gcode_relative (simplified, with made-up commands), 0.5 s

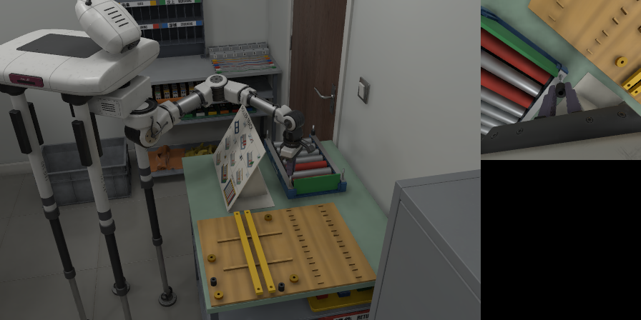R 756 206 131, 0 0 -100, -17 -99 0, 18. Base. Camera 1095 -1298 1169, -29 79 -54, 94 33 -2

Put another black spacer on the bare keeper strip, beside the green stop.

G91 G1 X0.0 Y-0.1 Z-8.7 A0.0 B0.0 C0.0 S9.7
